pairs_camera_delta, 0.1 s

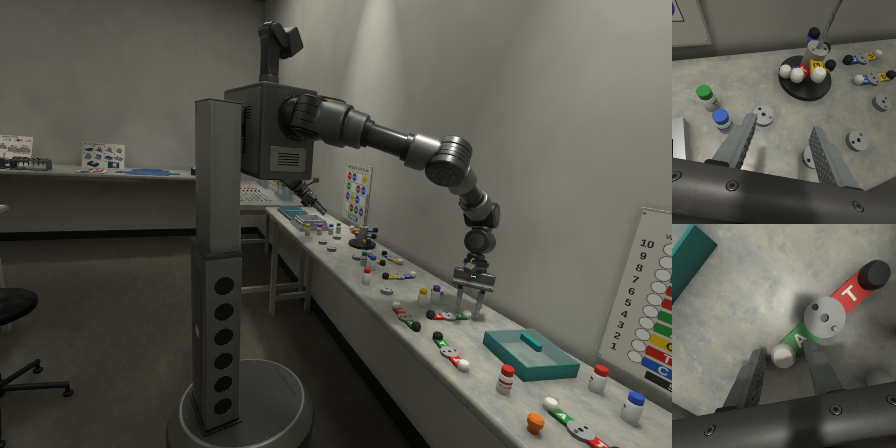R 386 256 978, -17 99 4, -93 -17 34, 42. L -60 -61 1620, 71 70 13, -6 23 -97, 58. Base. Camera 467, 9 -97 -24

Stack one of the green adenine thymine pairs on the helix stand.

R: position x=+0 y=+0 z=+0 grip=-23
